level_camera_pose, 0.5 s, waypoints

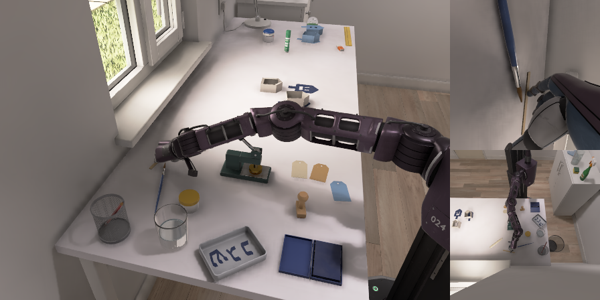R -180 722 906, 7 72 70, -100 10 0, 61, tips 13 -11 103, 14 88 104, 6 37 62, -8 33 55, -18 32 49. Camera 737, 0 60 80, 100 1 0
R455681477507572570400510500061t500500500i500500500m500500500r500500500l500500500

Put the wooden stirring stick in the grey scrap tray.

R463682485524569568404507526060i501498501
